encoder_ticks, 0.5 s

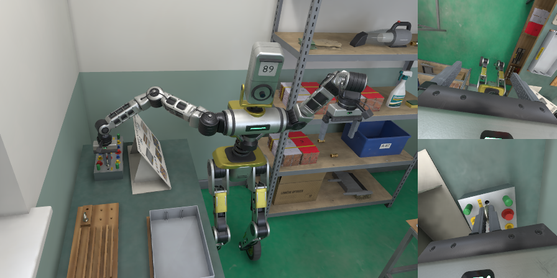R joints 72 135 -107 72 113 -66 -68, -61 -703 94, 1 0 -100, -1 -100 0, 8. L joints 152 13 -135 55 -30 110 -152, 434 160 519, 0 0 -100, 0 -100 0, 110. Torso joints 405. Base. Camera 1259 -537 1109, -80 21 -56, 21 97 7
2872,3580,826,2871,3330,1296,1269,8,3782,2197,516,2678,1706,3298,318,110,405,0,0,2048

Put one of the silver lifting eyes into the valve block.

2871,3579,827,2872,3329,1296,1271,0,3781,2196,516,2676,1706,3299,317,110,405,3,0,2048
